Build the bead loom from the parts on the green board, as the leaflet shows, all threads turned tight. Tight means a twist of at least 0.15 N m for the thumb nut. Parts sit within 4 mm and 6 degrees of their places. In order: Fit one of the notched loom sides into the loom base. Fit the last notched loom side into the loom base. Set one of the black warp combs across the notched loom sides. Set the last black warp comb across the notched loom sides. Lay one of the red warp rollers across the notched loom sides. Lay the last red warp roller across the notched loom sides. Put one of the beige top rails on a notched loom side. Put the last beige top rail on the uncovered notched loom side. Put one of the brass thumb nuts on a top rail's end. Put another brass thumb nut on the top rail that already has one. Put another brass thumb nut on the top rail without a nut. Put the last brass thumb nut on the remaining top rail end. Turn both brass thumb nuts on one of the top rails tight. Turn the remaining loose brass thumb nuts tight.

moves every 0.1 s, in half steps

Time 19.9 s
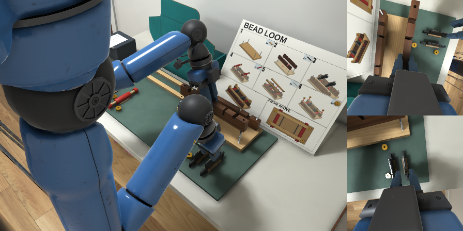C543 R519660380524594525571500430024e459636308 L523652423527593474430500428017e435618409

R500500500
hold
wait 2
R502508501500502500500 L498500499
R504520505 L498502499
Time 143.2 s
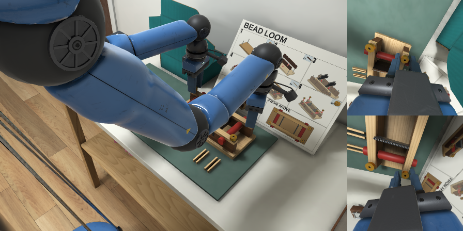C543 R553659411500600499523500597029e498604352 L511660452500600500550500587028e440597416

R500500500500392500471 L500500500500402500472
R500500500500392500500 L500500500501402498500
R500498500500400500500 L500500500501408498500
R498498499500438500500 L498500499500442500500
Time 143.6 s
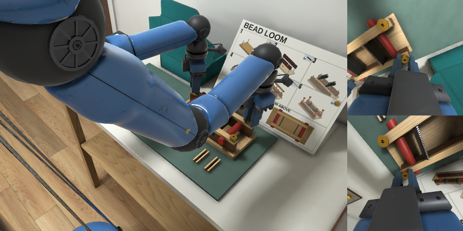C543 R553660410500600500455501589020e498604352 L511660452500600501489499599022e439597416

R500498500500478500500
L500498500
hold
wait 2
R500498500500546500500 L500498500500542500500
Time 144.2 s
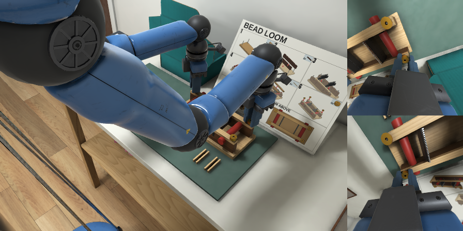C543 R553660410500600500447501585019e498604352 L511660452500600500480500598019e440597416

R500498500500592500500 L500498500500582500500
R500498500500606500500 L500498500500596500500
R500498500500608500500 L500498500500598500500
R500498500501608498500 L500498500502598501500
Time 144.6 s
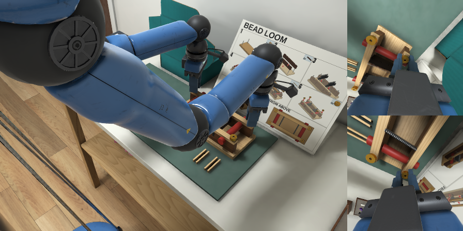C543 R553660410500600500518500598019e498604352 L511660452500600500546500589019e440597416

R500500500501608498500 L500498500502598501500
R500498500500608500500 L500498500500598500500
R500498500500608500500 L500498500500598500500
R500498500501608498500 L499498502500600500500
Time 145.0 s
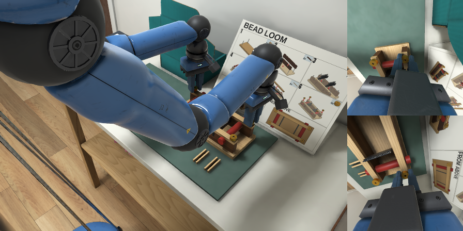C543 R553660411500600499584500554019e498603352 L511660452500600501594500534019e439597416

R500500500501610498500 L500498500500600500500
R500500500500610500500 L500498500502598501500
R500498500500608500500 L500498500502598501500
R500500500500608500500 L500498500499598502500
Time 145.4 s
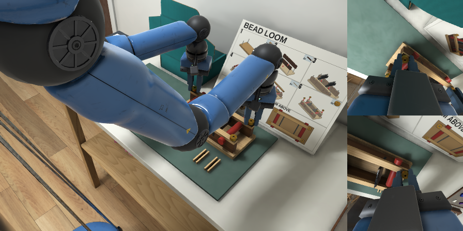C543 R553660411500600500597500474019e498604352 L511660452500600501592500461019e439597416

R500500500500608500500 L500498500499598502500
R500500500501608498500 L502498501500598500500
R500498500501608498500 L502498501500598500500
R500500500500608500500 L500498500500598500500
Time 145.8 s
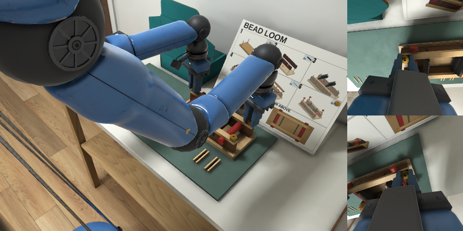C543 R553660411500600500547500412019e498604352 L511660452500600500541500409019e440597416

R500500500500608500500 L500498500502598501500
R500498500500608500500 L500498500502598501500
R500498500500608500500 L500498500500598500500
R500500500500610500500 L500498500500600500500
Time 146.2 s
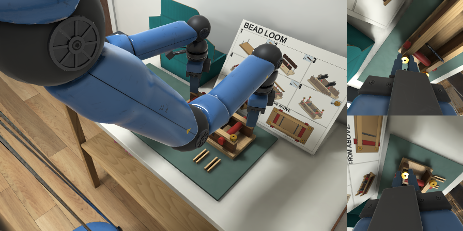C543 R553660410500600500468500405019e498604352 L511660452500600500468500405019e439597416

R500500500500610500500 L500498500500600500500
R500498500501608498500 L500498500500598500500
R500498500501608498500 L500498500502598501500
R500500500500608500500 L500498500502598501500
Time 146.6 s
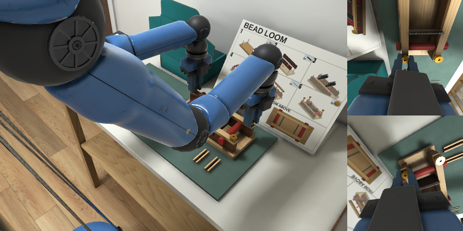C543 R553660410500600500408500460019e498604352 L511660452500600501412500452019e439597416

R500500500500608500510 L500498500500598500510
R500500500500608500509 L500498500500598500500
R500498500500594500500 L500498500500584500500
R498500499498518499500 L500498500500516500500
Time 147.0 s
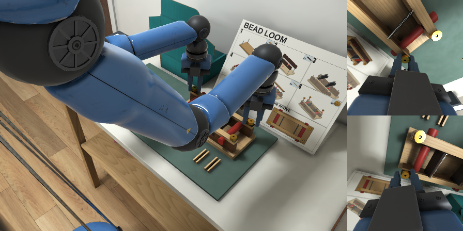C543 R553660411500600500404500529029e498603352 L511660452500600501401500514021e439597416

R498500499498436499500 L500500500500442500500
R498500499500398500500 L498500499500408500500
R500498500500392500500 L498500499500402500500
R500498500500392500500 L498500499500402500500
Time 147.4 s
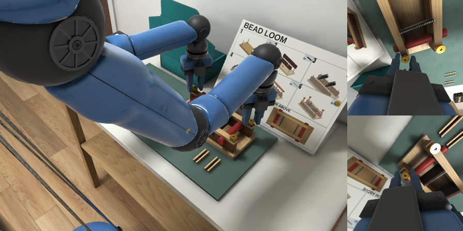C543 R553660410501600499403500474028e498604352 L511660452500600501406500465029e439597416

R500500500500390500500 L500500500500402500500
R500500500499390502500 L500500500500402500500
R500500500499392502500 L500498500500402500500
R500498500500392500500 L500498500500400500500
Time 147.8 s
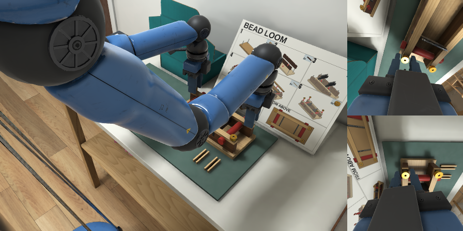C543 R553660411500600499445500417028e498603352 L511660452500600501447500415029e440597416

R498500499500392500500 L500500500500400500500
R498500499499392502500 L498500499501402498500
R498498499499392502500 L498500499501402498500
R500498500500392500500 L498500499500402500500
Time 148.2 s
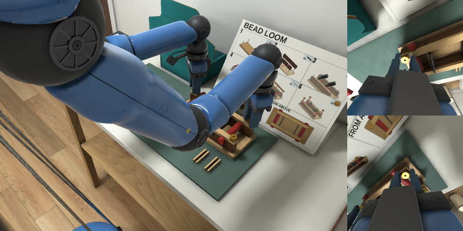C543 R553660411500600499523499403028e498604352 L511660452500600501519501402029e439597416

R500500500500392500500 L500498500500402500500
R500500500500392500500 L500498500500402500500
R500498500500392500500 L500500500499402497500
R498500499500392500500 L500500500499402497500
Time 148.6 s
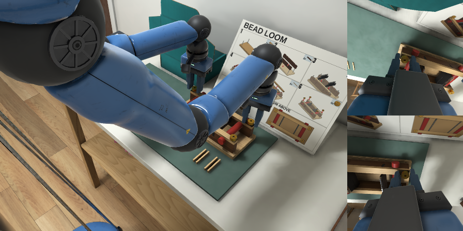C543 R553660411500600500592500460028e498604352 L511660452500600501586500449029e440597416

R498500499500392500500 L498500499500402500500
R500498500500392500500 L500498500500402500500
R500498500498392499500 L500498500500402500500
R500500500498392499500 L500498500500402500500
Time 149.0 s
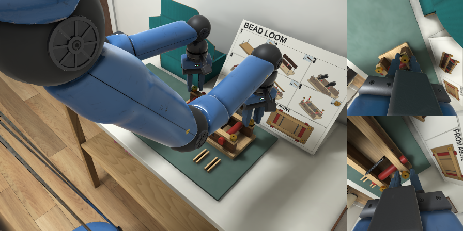C543 R553660410501600500592499540028e498604352 L511660452500600500598500521029e440597416

R500500500499392502500 L500500500501402498500
R500498500499392502500 L498500499501402498500
R500498500500392500500 L498500499500402500500
R498500499500390500500 L500498500500402500500
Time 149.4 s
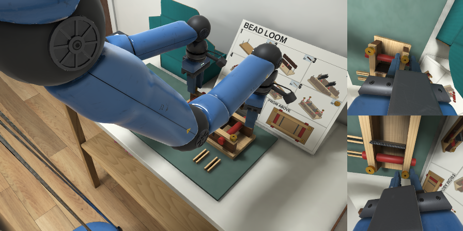C543 R553660411500600500533500594028e498604352 L511660452500600501558500582029e440597416

R498500499500392500472 L500498500501402498471
R500500500500392500500 L500500500501402498500
R500500500500398500500 L500500500500408500500
R500498500500438500500 L500498500500442500500
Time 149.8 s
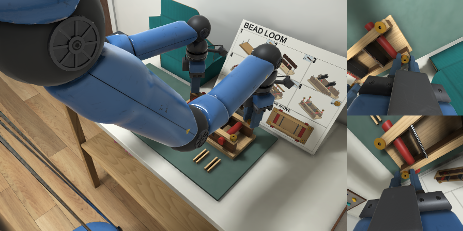C543 R553660411500600500455500589023e498604352 L511660452500600501489499599020e440597416

R500498500500478500500
hold
hold
hold
hold
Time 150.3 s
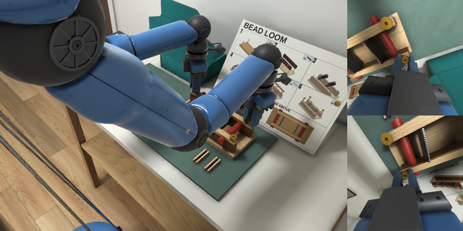C543 R553660410500600500446501584020e498604352 L511660452500600501480499598019e440597416

R500498500500546500500 L500498500500542500500
R500498500500592500500 L500498500500582500500
R500498500500608500500 L500498500500596500500
R500498500500608500500 L500498500500598500500
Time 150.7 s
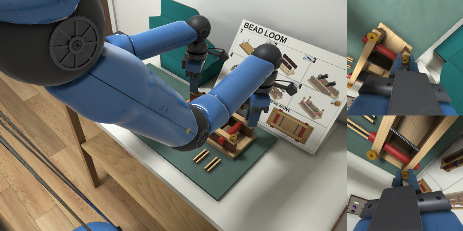C543 R553660411500600499508500600020e498604352 L511660452500600501537499593019e440597416

R500498500501608498500 L500498500500598500500
R500498500501608498500 L500498500500598500500
R500498500500608500500 L500498500499598502500
R500498500500608500500 L500498500499598502500
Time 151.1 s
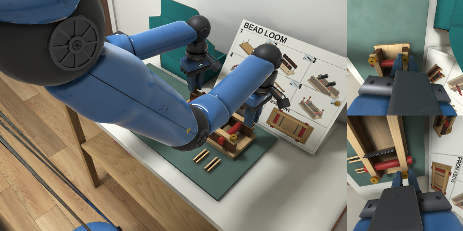C543 R553660411500600499579500562020e498603352 L511660452500600500590500543019e440597416

R500498500501608498500 L500498500500598500500
R500498500501608498500 L500498500500600500500
R500498500501608498500 L500498500500600500500
R498498499501608498500 L500498500500598500500
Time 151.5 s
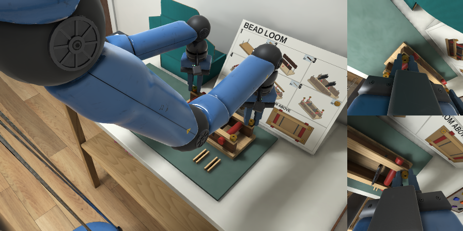C543 R553660411500600500599500485020e498604352 L511660452500600500595500469019e439597416

R498498499501608498500 L500498500502598501500
R500498500500608500500 L500498500502598501500
R500498500500610500500 L500498500500598500500
R500498500500610500500 L500500500499598502500
